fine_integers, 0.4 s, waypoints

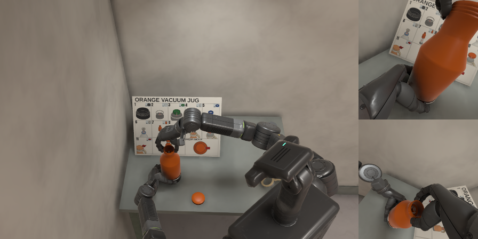R 575 -46 209, -3 3 -100, 82 57 -1, 41, tips 12 14 124, 25 69 125, 7 71 125, -10 43 56, -22 42 51. L 572 -38 24, -17 -79 -59, -98 21 0, 85, tips 15 2 125, 24 -98 126, 6 -98 125, -10 -43 56, -22 -42 51. Base. Camera -180 474 1418, 53 -41 -74, -65 -76 -4
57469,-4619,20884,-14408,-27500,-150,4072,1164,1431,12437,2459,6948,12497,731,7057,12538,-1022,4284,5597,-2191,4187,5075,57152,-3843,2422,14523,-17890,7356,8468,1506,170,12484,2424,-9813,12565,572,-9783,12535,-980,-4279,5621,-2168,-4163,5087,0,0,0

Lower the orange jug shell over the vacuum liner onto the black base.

57655,-4941,20623,-24047,-19773,-377,2530,1926,3776,12038,2198,5820,12205,653,6000,12185,-1059,4238,5562,-2152,4184,5067,57143,-3833,2384,14555,-17865,7385,6938,1610,-2839,12422,2259,-8549,12745,567,-8063,12401,-996,-4263,5603,-2131,-4163,5080,8,-13,1
